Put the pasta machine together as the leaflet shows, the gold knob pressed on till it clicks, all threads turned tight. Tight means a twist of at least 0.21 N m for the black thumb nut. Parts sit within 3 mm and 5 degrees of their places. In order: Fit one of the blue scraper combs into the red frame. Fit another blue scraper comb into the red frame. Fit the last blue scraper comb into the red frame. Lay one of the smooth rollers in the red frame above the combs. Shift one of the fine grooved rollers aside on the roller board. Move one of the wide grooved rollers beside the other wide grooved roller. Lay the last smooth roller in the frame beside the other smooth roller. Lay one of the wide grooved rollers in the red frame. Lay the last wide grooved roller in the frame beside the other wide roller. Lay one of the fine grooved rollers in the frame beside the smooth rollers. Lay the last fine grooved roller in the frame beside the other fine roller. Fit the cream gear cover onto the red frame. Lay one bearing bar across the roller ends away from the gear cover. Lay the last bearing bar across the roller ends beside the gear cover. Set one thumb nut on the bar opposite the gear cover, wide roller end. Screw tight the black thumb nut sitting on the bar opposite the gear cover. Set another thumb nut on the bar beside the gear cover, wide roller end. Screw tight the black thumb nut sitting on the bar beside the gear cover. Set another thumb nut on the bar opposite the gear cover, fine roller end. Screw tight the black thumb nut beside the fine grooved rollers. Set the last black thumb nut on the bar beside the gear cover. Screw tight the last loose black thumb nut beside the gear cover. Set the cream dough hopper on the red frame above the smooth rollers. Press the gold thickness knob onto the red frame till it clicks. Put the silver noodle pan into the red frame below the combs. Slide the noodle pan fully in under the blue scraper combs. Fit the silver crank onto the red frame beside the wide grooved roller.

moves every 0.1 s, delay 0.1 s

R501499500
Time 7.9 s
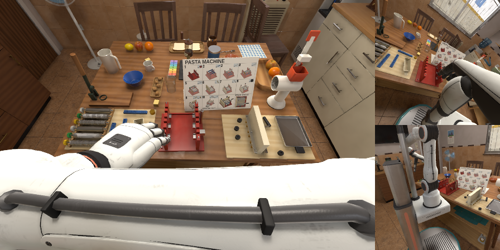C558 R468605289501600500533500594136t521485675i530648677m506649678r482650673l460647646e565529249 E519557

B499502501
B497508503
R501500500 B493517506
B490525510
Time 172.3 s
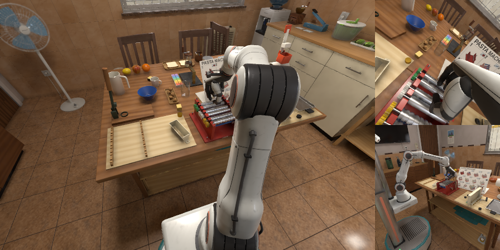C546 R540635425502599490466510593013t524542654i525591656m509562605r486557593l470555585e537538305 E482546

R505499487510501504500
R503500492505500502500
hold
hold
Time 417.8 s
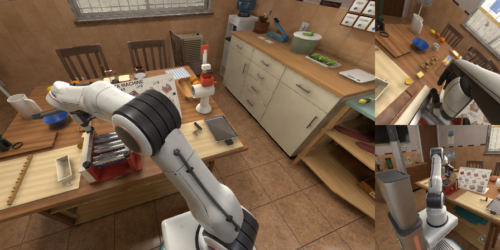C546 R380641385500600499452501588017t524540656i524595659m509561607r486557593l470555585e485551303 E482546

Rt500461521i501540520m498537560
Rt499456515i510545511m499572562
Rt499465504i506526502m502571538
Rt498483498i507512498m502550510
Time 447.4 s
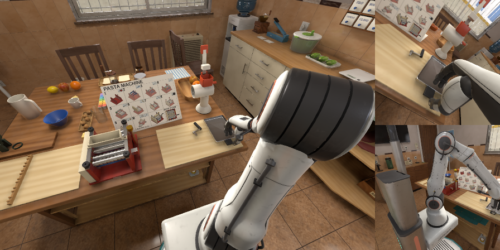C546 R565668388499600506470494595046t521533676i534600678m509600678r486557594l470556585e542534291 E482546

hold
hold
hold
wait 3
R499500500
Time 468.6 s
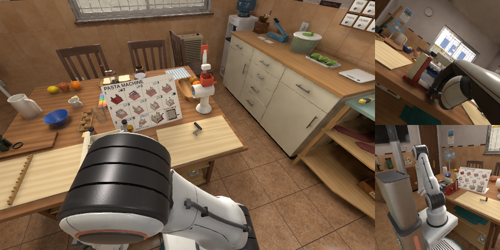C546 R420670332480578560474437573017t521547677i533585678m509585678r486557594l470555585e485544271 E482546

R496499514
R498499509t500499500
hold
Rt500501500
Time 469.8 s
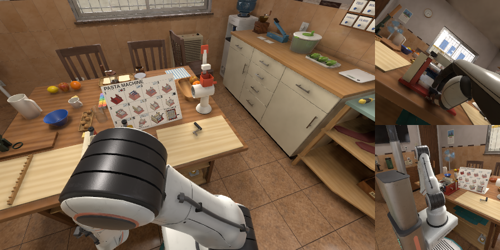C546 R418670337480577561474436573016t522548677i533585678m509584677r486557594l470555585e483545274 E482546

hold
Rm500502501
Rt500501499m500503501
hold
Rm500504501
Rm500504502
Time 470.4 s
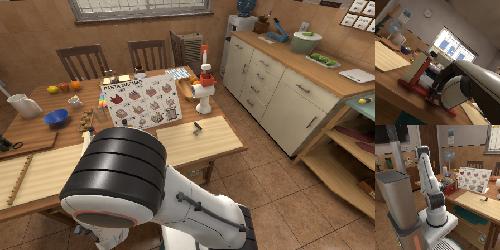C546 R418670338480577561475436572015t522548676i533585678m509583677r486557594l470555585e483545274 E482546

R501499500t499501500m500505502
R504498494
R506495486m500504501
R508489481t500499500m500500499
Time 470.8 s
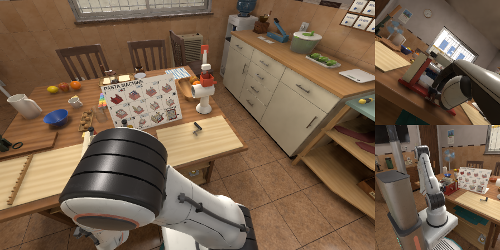C546 R420668333480577561475436572016t521549676i533585678m509588679r486557594l470555585e484544273 E482546

R507483482m500498499
R505480490
R502481497
R500488500m500499500
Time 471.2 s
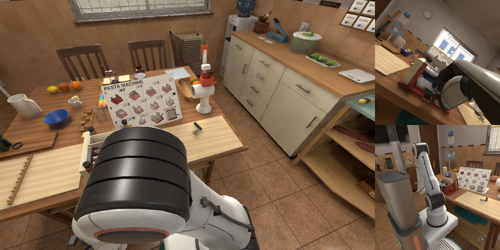C546 R421661330480577561474436572016t521548676i533585678m509586678r486557594l470555585e493540270 E482546

hold
hold
hold
Rt500493502i500509503m500496497
Rt500474505i498530505m498481479
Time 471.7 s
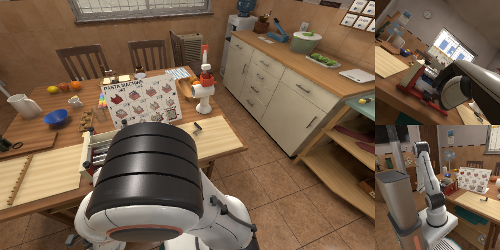C546 R421660330480577561474436573022t521544677i533591680m509582675r486557594l470555585e494539270 E482546

Rt500453503i497548502m499475453
Rt501449497i493548496m501483440
Rt501462494i493532493m502497453
Ri491515495
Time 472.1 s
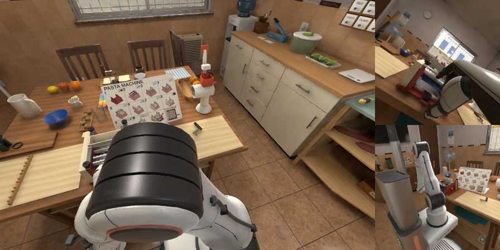C546 R421660330480577561474436573089t522491677i527643678m509560613r486557594l470555585e494539270 E482546

Rt500493498i495506498
hold
hold
hold
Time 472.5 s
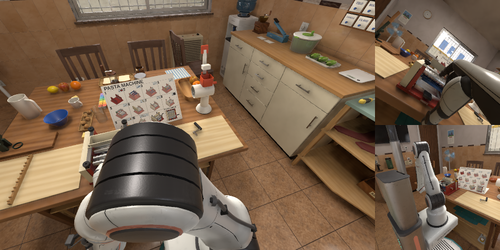C546 R421660330480577561474436573099t522484675i522647677m509562606r486557594l470555585e494539270 E482546

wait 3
R506490505499502499500t500510501i500496501
R512480511497504498500t500515502i500490502
R519470517496507497500t500516501i500488501
R525465522495509496500t499513500i499493499
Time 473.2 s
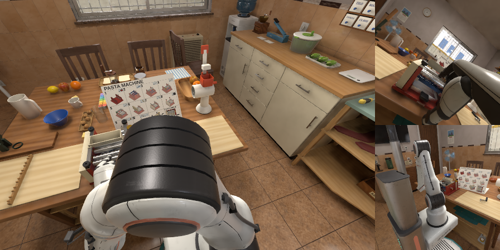C546 R426653334486580559477439576079t522499677i522635680m509562606r486557594l470555585e505535272 E482546

R529467527493511497500t499512500i499496498
R533473531493512499500t500513500i500494499
R536483533493513500500t500513500i500490500
R539491534493514501500t501510499i500489500
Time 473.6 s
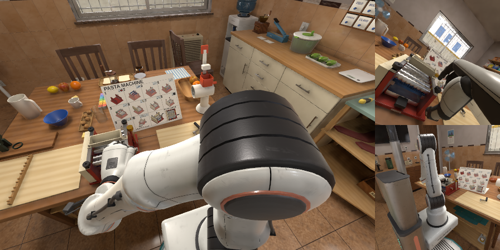C546 R438642344496585552487448584061t521513677i521628678m509562606r486557594l470555585e524531273 E482546

R540496536493515503500t500508495i500489500
R541498536493515504500t500509488i500489496
R541498536494515505500t500509484i500489489
R541498535496515507500t500504491i501488481
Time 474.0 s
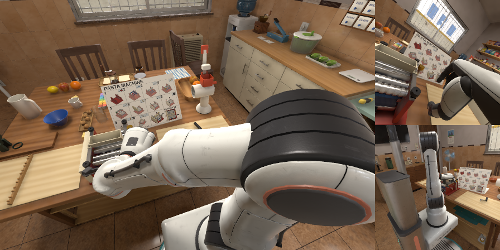C546 R456641359501591541509459591039t522526668i521612676m509562606r486557594l470555585e532531272 E482546

R542499535497515508500t502504490i502489483
R541499534497515509500t502509493i502490490
R542498535497515508500t502512494i502490497
R542498535497514507500i501494499
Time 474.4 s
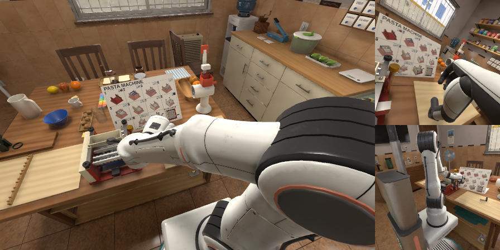C546 R473641374497594534534469589023t524535655i524597657m509562606r486557594l470555585e535531269 E482546

R542499535497514507500i501496500
R541499535497515506500t500502500i500498500
R541499535497515505500t500498499i501494498m500500498r500500499l500500499
R541500534497514506500t500498500i500499500m499500500r500501500l501500500
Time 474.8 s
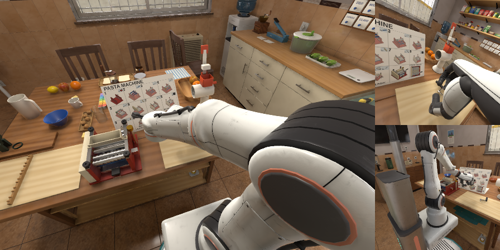C546 R493641391492596528557482580013t524541654i525590656m509562605r486557594l470555585e532531271 E482546

R542505534497514506500t500501500i500498500
R541510533498514506500t500502501i499502501m500500501r500500501
R538520531499513506500
R534529528499512505500
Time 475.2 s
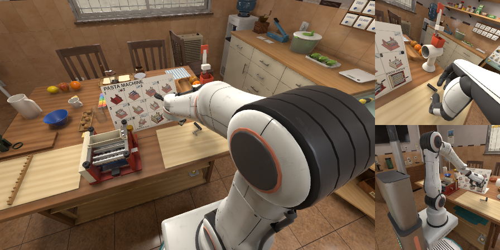C546 R508644404487596525571492570013t524542655i525590656m509562605r486557594l470555585e528532281 E482546

R528537523499510504500
R524542519500509504500
R520543515501508503500
R516540512501506502500
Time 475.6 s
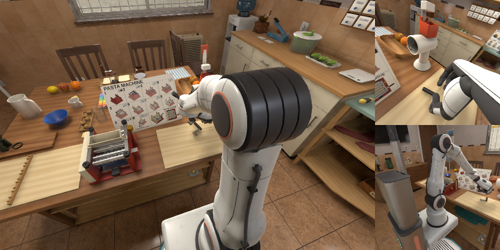C546 R520660413483595524580499560013t524542655i525591656m509562605r486557594l470555585e525535298 E482546

R510534507500504501500
R503525502
R500514499
hold
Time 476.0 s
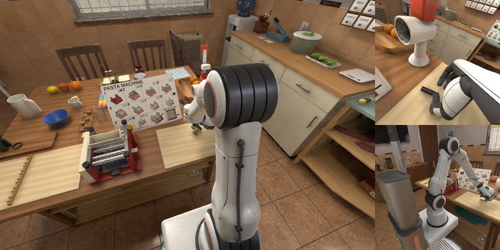C546 R523673416482595525583501556013t524542655i525591656m509562605r486557594l470555585e524539307 E482546

hold
hold
hold
hold
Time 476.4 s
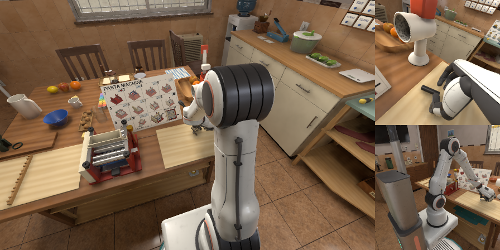C546 R523674416483595525583500556013t524542655i525591656m509562605r486557594l470555585e524539308 E482546

hold
hold
R500499499
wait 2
R498503502
R496508504
R496511505
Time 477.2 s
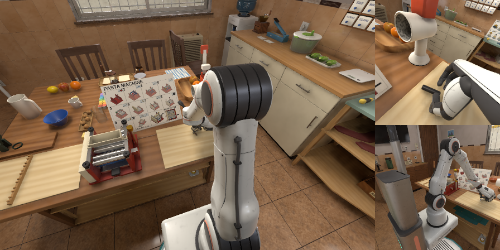C546 R522676417483595525583500556013t524542655i525591656m509562605r486557594l470555585e523540309 E482546

R498511503
R498510502
R498509502501500500500
R500505501
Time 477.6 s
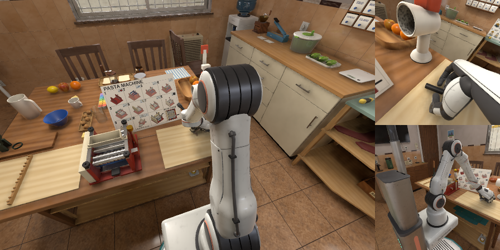C546 R521680419483595526583500556013t524542654i525591656m509562605r486557594l470555585e522542314 E482546

hold
hold
Rt500502501i500498501
Rt500504501i501496501
Ri501495500
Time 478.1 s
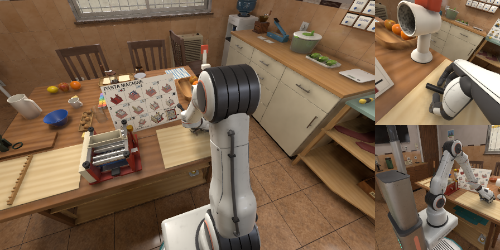C546 R521680419483595526583500556009t525545655i525588657m509562605r486557594l470555585e522542314 E482546

Rt499503500i500495500
Rt499503500i500495500
Ri500495500
Rt500503500i500499500
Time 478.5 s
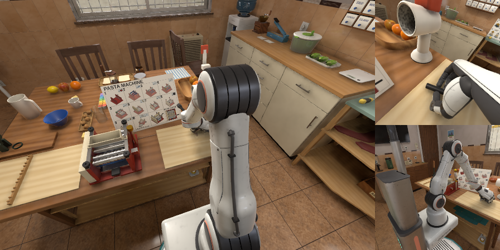C546 R521680419483595526583500556004t525547654i525583657m509562605r486557594l470555585e522542314 E482546

Rt500502499i501497498r500500499l500500499
Rt501510495i502489494m500500496r500500496l500501497
Rt502518491i504481489m500499495l501500496
Rt502520491i504480489r500500496l501501496
Rt502521491i503480489m500500495r500500496l501501496
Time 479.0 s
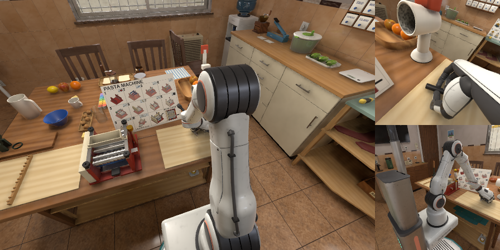C546 R521681419483595526583500556000t525549653i527581655m509561601r486557590l470556581e522542314 E482546

Rm500500495r500500496
Rr500501496l500501497
Rm500500496r500501496l500501497
R501499499m500500496r500501496l500501497
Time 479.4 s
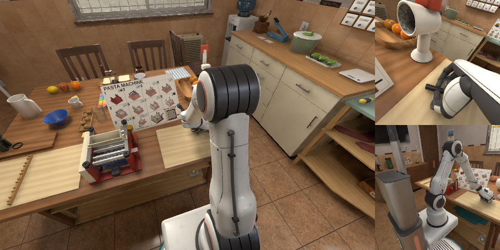C546 R521681419483595526583500556000t525550653i528581656m509561594r486558584l470558576e522542314 E482546

R501491498500501500500m500500496r499501496l500501497
R502482495500503500500t503518492i502481490m500501497r499501497l500501497
R505484485500509500500t503515493i501485492m500501497r499501497
R508492475500515500500t503513494i502487493m500502498r500502498l500501498
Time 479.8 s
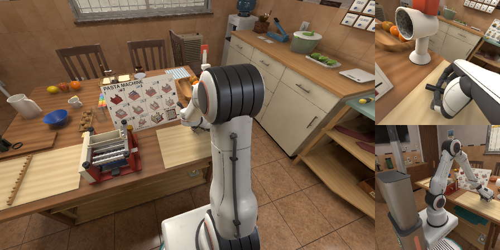C546 R522676416485595527587500550001t525549654i526581656m509562591r486559580l469559573e522540309 E482546

R509498471500518500500t502515493i503485492m500502498
R509500472500518500500t502517492i503483490r500502499
R509501471499518501500t503520491i504481489
R510500471499519501500t503521490i504480488
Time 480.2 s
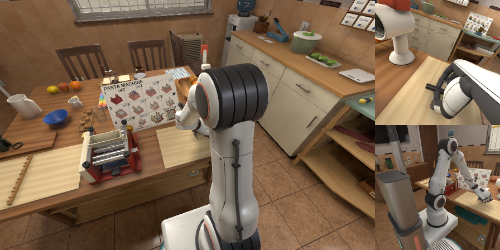C546 R527675402493595531598500521002t525550654i526581656m509564589r486561579l469560572e521538305 E482546

R509500472499519500500
R509500472499519500500t503520490
R510500471499518500500
R509501472499517500500
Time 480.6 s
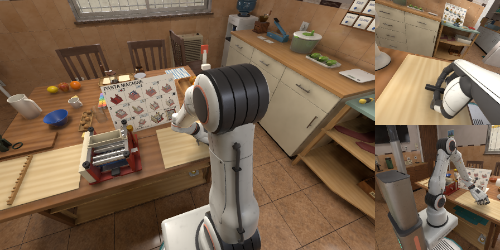C546 R531675392501595532600500497002t524550654i528581656m509564589r486561579l469560572e520538303 E482546

R507506478499514500500
R505511486499510500500
R503513493
R501510498
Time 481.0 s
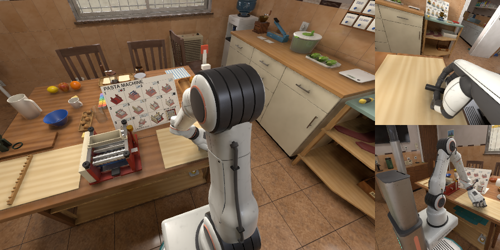C546 R533680385506595531598500481002t524550654i528581656m509564589r486561579l469560572e518539306 E482546

R500505499
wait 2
R501501499t503515493i501484491
Rt501505498i500494497
Rt500499500i500501500
Rt500499500
